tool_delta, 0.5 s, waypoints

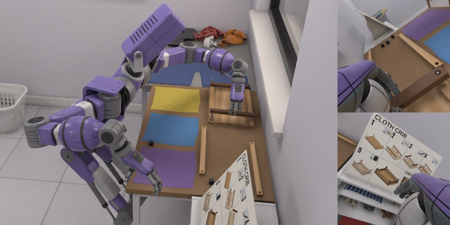R -53 1006 1136, 0 100 0, 94 0 -33, 96, tips 15 -12 123, 21 106 124, 4 106 125, -13 107 122. L 351 1130 1821, -2 100 -3, 9 3 99, 20, tips 15 -29 125, 24 -64 126, 6 -64 125, -10 -40 64. Base. Camera 1209, 2 53 85, 100 -3 0

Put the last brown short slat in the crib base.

R500500500 L500501521500500500485t500497499i500502500m500501499r500500500
